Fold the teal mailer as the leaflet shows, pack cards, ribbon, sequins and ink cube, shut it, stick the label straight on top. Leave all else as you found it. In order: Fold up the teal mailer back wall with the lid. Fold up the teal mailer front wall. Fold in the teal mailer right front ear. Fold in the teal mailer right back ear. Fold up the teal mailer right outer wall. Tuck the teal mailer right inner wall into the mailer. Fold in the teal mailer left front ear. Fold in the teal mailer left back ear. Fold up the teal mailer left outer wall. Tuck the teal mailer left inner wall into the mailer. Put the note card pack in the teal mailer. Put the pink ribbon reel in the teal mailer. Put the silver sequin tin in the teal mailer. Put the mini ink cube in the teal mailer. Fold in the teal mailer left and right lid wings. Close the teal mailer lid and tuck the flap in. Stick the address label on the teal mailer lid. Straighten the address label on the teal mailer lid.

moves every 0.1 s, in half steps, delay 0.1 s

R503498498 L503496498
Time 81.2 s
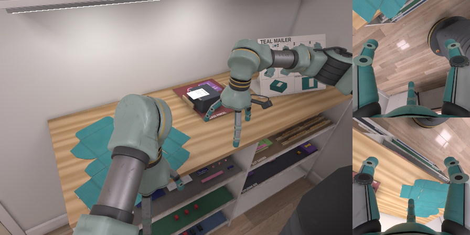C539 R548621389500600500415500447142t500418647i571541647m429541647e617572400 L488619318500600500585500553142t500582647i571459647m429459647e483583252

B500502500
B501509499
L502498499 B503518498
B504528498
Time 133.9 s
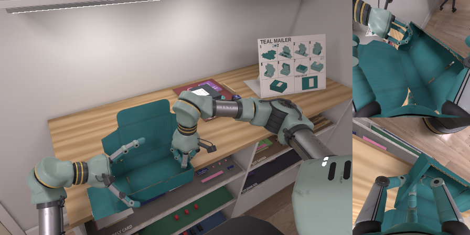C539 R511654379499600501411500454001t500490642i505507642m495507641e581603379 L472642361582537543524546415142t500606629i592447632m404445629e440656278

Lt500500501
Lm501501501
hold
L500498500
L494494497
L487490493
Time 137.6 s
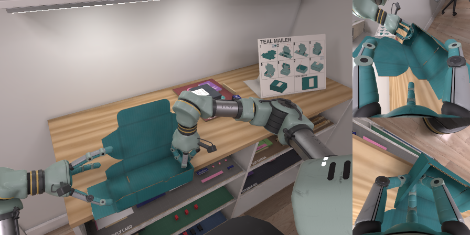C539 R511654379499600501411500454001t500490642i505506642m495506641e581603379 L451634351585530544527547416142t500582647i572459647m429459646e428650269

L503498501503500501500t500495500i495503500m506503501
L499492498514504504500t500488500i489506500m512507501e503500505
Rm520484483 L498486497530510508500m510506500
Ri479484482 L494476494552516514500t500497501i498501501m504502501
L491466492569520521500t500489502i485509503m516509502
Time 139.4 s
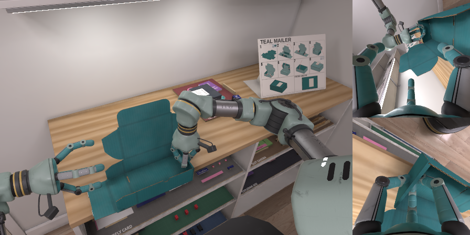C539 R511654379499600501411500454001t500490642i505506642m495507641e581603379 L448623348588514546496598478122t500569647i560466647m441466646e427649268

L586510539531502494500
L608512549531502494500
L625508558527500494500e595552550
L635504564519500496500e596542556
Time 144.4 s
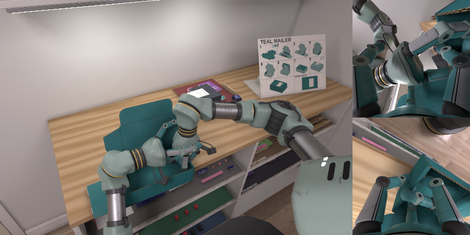C539 R511657379500600500411500454002t500489644i505506643m494506642e582605379 L512630379589499546500600501120t500567647i560466646m441466646e471663292

R503504501500500500500 L451478475
R504506500 L415484456t500517493
R503508501 L382490438t500511495
R502510499 L366490426498500501500t500487505e411496449
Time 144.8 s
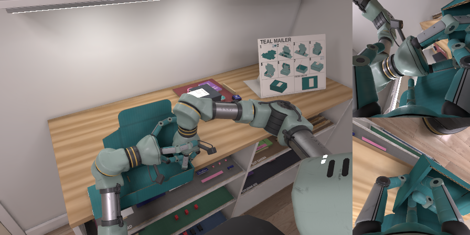C539 R512657379500600500411500453002t500490643i505506643m495506642e582605379 L506627377589500546500600500136t500590639i560466646m441466646e467662291

L360492418497498506500t500479508e406492443
R502512499 L360494414494496510500t500481506
R503514498500498500500 L360498411493494516500t500490503
R504514500499494498500i477483480 L362498410491494517500t500496501
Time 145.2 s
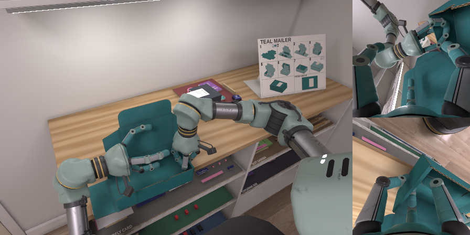C539 R511657379499600500411500453002t500490643i505506643m495506642e582605379 L488626367588502547499600499126t500576645i560466646m441466646e453662282

R504514500499492498500 L369500413489494518500
L379498419491494517500e411468428
L407512424487492517500
L447534422483488519500
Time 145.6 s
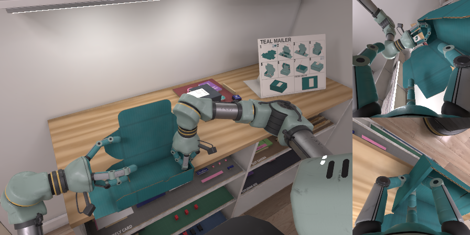C539 R511657379500600500413500451001t500490643i505506642m494506642e582605379 L464626351586513550489599493122t500569647i560466646m441466646e436658269

L481560417476482523500
L503574411473478525500
L508572417473478522500
L509560431478482517500
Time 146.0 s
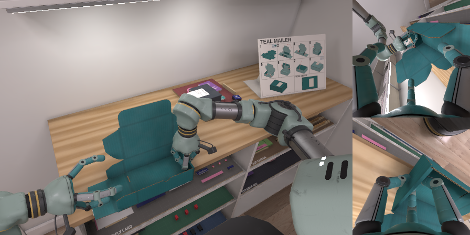C539 R511657379500600500413500450001t500490643i505506642m494506642e582605379 L456632340580526554481597483122t500569647i560466646m441466646e431659254

L507540452485488513500
L506522474
hold
hold
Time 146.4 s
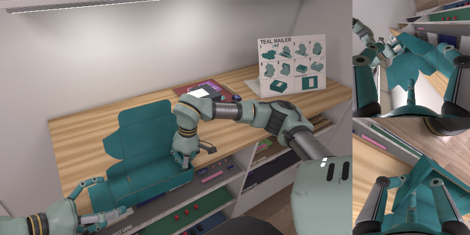C539 R511657379500600500413500450001t500490643i505506642m494506642e582605379 L457642330571540558474591469122t500569647i560466646m441466646e431662243

L502500499500500500500
hold
hold
L517502509t500497500i496502500m504503500e513510515
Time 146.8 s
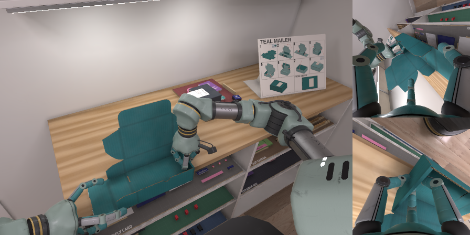C539 R511657379500600500413500450001t500490643i505506642m494506642e582605379 L457643329571541558473591469122t500569647i560466646m441466646e431662242

L533506518t500489500i489506500m511507500
L552510528t500489500i489506500m511507500
L561514535t500491500i489506500m511506500
L564516535t500495500i495503500m505503500
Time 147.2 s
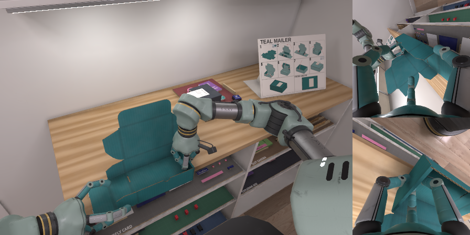C539 R511657379500600500413500450001t500490643i505506642m494506642e582605379 L462644332571540558473591469099t500559647i550471646m451472646e434664244

L559514536t500496500i495503500m504502500
L531510538t500494500
L499504542t500498500i490506499m511506499
L477500552500504500500t500501500i499501500m501500500
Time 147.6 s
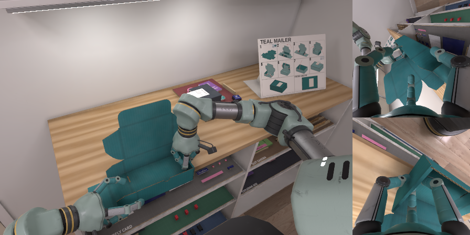C539 R511657379500600500413500450001t500490643i505506642m494506642e582605379 L470647338571540558473591469087t500552647i544475646m456475646e438667249

L473500559501508502500t500498500
L486498565501512502500
L500498569501514502500i502499500
L519496567501514502500
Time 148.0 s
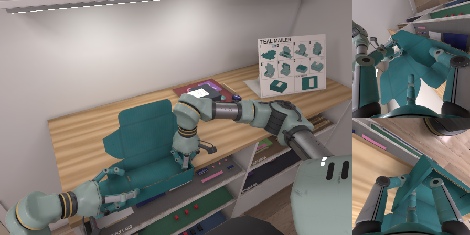C539 R511657379500600500413500450001t500490643i505506642m494506642e582605379 L466647345573541555472591470084t500552647i543476646m457475646e436663257

L534496561503514501500
L549496550503512501500
L558496538503512501500
L566498520501512502500t500499500e530502541
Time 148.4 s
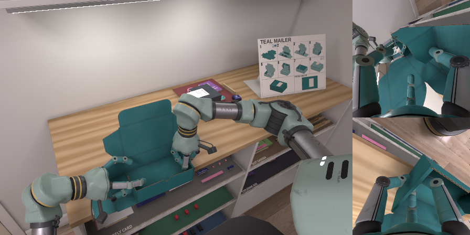C539 R511657379500600500413500450001t500490643i505506642m494506642e582605379 L471647356577540549469591474085t500551647i543475646m457475646e437659267

L570498506501514502500
L567498492501512502500t500499500
L557498484503512501500
L538498486
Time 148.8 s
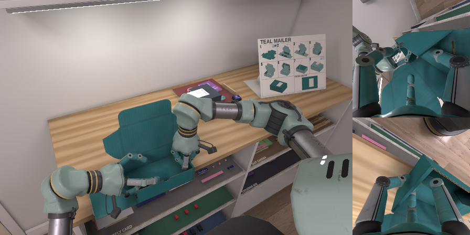C539 R512657379500600500413500450001t500490643i505506642m494506642e582605379 L482647357580541544467591476085t500550647i543475646m457475646e441660272

L517498490
L486498503
L458498512
L430498510504502503500
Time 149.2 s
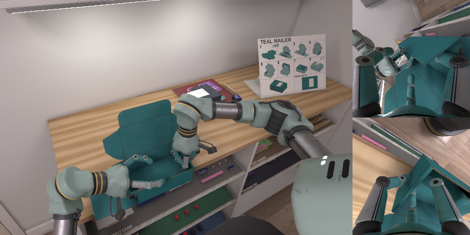C539 R512657379500600500413500450001t500490643i505506642m494506642e582605379 L485647356581540542466591478084t500550647i543475646m457475646e442661272

L414496498511506508500
L418494484529514518500
L431492475544524530500t500501500
L443494468557532539500
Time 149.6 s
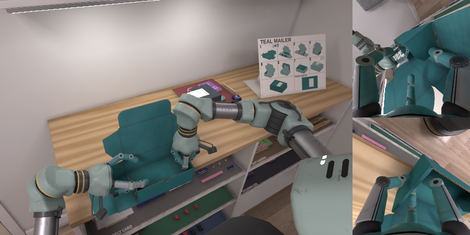C539 R512657379500600500413500450001t500490643i505506642m494506642e582605379 L471646356581541542461591487084t500550647i543475646m457475646e435656271

L444496465562538545500e451466466
L439502461563540547500
L434504461563542547500
L432508465561542548500
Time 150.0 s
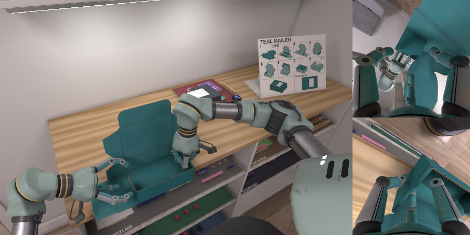C539 R512657379500600500413500450001t500490643i505506642m494506642e582605379 L462647350579547541441577525085t500551647i543475646m457475646e427651265

L430508477559544547500
L428510515556548546500
L430512555551550542500
L455510583541544536500
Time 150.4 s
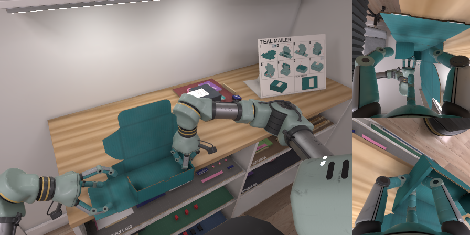C539 R511657379500600501413500450001t500490643i505506642m494506642e582605379 L451648348576553538436547561085t500551647i543475646m457475646e420644261

L490508588532534528500
L523504570520520519500
L544500549510510510500
L538498527
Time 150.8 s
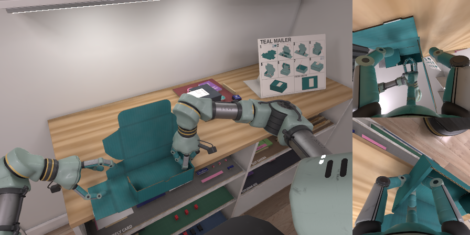C539 R511657379500600500413500450001t500490643i505506642m494506642e582605379 L448650361574558533444527578085t500551647i543475646m457475646e420634274

hold
hold
hold
hold
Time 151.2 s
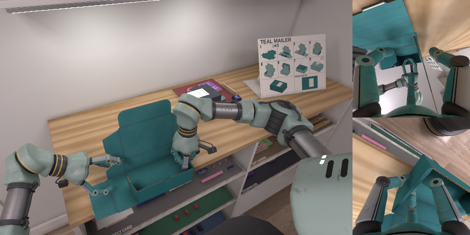C539 R511657379500600500413500450001t500490643i505506642m494506642e582605379 L452650363574559534444525579085t500551647i543475646m457475646e421634277

hold
hold
L504498500
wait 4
L505494493491506492500
L507490484482510480500
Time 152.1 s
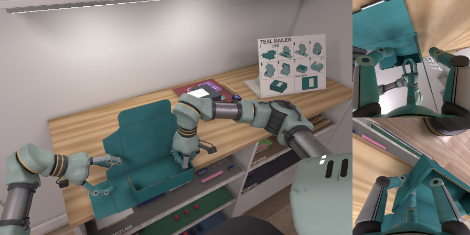C539 R511657379500600500413500450001t500490643i505506642m494506642e582605379 L452650363574559534444525579085t500551647i543475646m457475646e422634277

L510482474469514469500e508478530
L514476464460512465500
L525474467458498466500
L534476474459482472500
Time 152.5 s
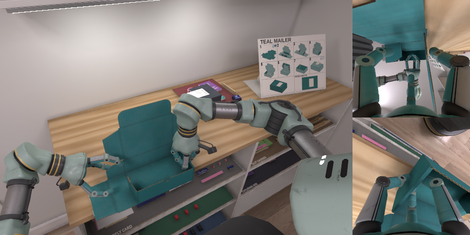C539 R511657379500600500413500450001t500490643i505506642m494506642e582605379 L453648360582552522453542577085t500551647i543475646m457475646e422632280

L538480486465468478500t500499500
L537484493467462482500
L537484500470460483500
L536486503472460483500
